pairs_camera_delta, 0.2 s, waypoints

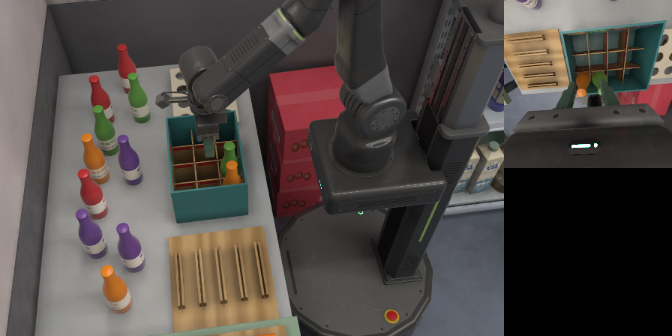R -100 -57 1316, 0 61 79, -14 -79 60, 46. Base. Camera 1238, 0 -61 -79

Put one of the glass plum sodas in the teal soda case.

position x=-54 y=-11 z=+14 rotation rx=+0.2 ry=+0.0 rz=+0.0 | base forward=+0 left=+0 turn_left=+0.0
